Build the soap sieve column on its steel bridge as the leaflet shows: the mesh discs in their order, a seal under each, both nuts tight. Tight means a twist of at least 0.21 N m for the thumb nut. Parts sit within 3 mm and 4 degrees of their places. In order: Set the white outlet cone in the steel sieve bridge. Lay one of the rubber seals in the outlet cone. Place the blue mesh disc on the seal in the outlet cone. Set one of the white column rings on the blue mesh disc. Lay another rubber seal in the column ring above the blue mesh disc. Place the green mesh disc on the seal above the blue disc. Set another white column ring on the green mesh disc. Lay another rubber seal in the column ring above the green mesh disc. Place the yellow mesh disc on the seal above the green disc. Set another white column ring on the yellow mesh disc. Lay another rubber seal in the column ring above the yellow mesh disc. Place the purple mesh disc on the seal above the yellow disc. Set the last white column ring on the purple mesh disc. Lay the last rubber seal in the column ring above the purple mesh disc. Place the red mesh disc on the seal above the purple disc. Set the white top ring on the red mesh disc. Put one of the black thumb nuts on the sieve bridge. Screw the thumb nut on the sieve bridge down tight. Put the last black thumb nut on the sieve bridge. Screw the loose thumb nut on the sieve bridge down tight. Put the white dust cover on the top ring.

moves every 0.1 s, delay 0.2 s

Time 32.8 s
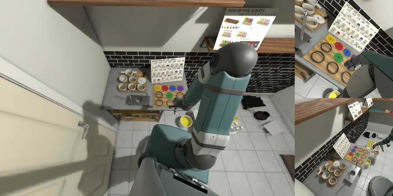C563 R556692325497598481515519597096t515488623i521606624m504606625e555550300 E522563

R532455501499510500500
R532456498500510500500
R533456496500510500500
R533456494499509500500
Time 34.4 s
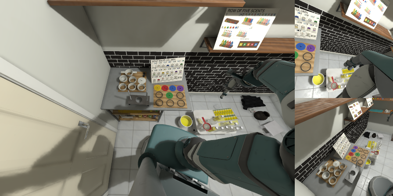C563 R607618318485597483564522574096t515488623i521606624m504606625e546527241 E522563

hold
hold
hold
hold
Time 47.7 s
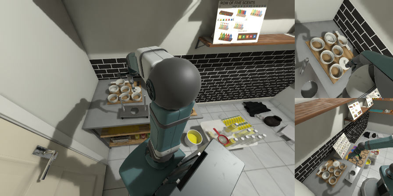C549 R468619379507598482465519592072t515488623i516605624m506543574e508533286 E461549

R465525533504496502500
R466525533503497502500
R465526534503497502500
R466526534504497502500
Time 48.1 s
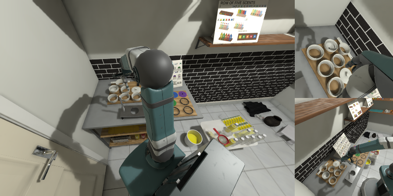C549 R454630394507599486459515590072t515488623i516605624m506543574e499537303 E461549

R466526533504497502500
R466525533504497502500
R466526533504498502500
R466526533503498502500
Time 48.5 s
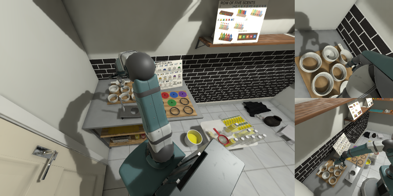C549 R439641409505599490454511588072t515488623i516605624m506543574e489547320 E461549

R466526533503498502500
R467526533504498502500
R468528533504498502500
R468528533504498502500
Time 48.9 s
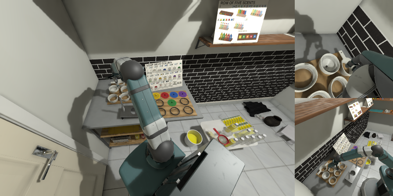C549 R425652423504600494451507587072t515488623i516605624m506543574e480561333 E461549

R470529530503499502500
R475529524503499502500
R483527518
R490522510
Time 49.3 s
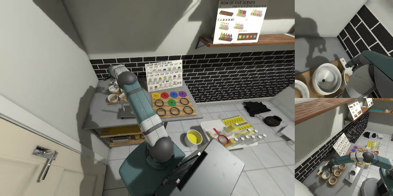C549 R411664437502600497449503586072t515488623i516605624m506543574e471582344 E461549

R496515505502500501500
R499506502
R500501500
hold
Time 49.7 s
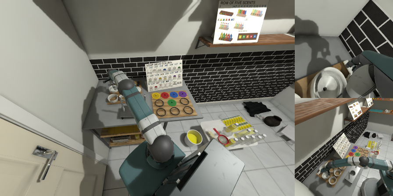C549 R406674442500600500448501585072t515488623i516605624m506543574e468595348 E461549

R500500500500500500500
R500505500
R499513501
R498519501
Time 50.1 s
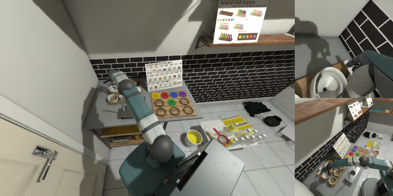C549 R406674443500600500448500585072t515488623i516605624m506543574e468595348 E461549

R499520500
R500514500
hold
R500501500
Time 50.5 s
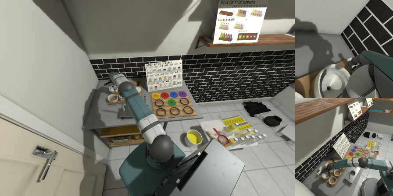C549 R406681443500600500448500585072t515488623i516605624m506543574e467600349 E461549

hold
hold
Rt500512501i500484500
Ri500483499
Rt500503501i500489501
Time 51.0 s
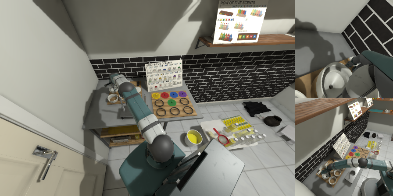C549 R405683443500600500448500585072t515488623i516605624m506543574e467601349 E461549

Rt500508503i500491503m500500499
Rt499513504i500484505m500500497
Rt500520504i500483503
Rm500500497
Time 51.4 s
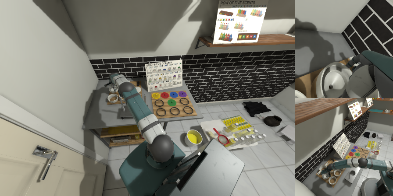C549 R405683443500600500448500585069t515487623i515600624m506543574e467601349 E461549

Rt500518504m500500497
Rm500500497
Rm500500497
hold
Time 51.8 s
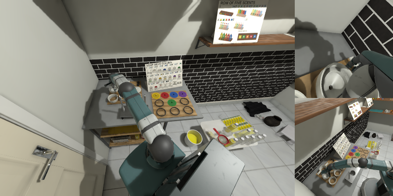C549 R405682443500600500448500585068t515489623i515599625m506544570e467601349 E461549

R500500500m500500497
R500498500
R500493500
R500486500m500500497
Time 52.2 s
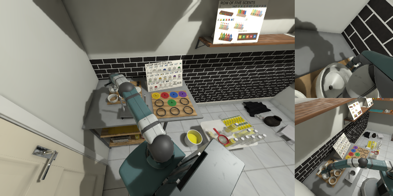C549 R405682443500600500448500585068t515489623i515599625m506544566e467601349 E461549

R501476499
R504467497
R512466488500501500500m500501499
R524472475
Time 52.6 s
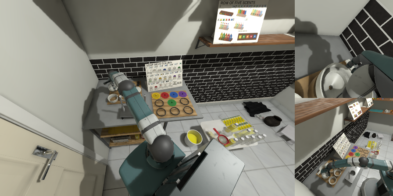C549 R406675442500600500448500585068t515489623i515599625m506544563e468597348 E461549

R534480466500502500500
R538486462499502500500
R538491460499502499500
R537493460499502499500
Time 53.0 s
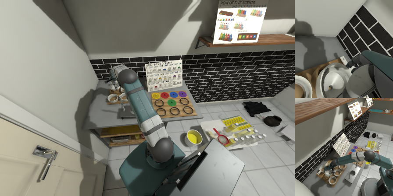C549 R417664431499600501450499586068t515489623i515599625m506545563e473575341 E461549

R538494460499502499500
R538495461499503499500
R538496461499503500500
R538497461499503499500
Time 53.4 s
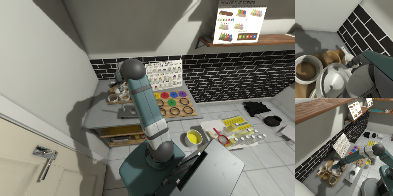C549 R433661414500600501452499588068t515489623i515599625m506545563e482556330 E461549

R538499461499503499500
R538502460499503499500
R537504459499504499500
R536505459499504500500
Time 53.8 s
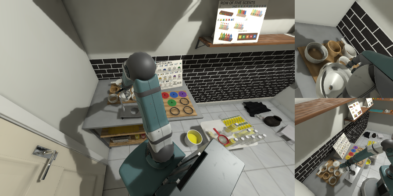C549 R449660397500600501456499590068t515489623i515599625m506545563e491545318 E461549

R533507461499503500500
R528511465499502499500
R520514474499502499500
R512516485
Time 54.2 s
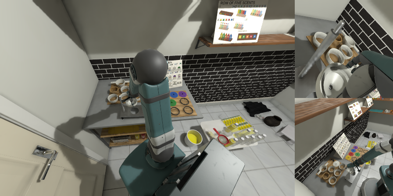C549 R463662379499600501461499592068t515489623i515599625m506545563e498539307 E461549

R506513494
R502507498t498518504i501484503
hold
hold
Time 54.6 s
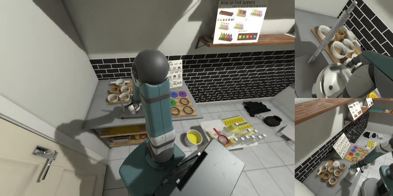C549 R468668373500600500462500593068t515489623i515599625m506545563e499539307 E461549

Rt501517504
R500504501
R499511501499501500500
R499517501498501500500
